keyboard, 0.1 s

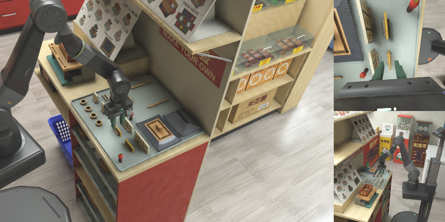R -68 1118 1050, 0 100 0, -81 0 -58, 30. Base. Camera 1179, 9 69 72, 99 -12 0

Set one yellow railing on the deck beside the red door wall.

> f8
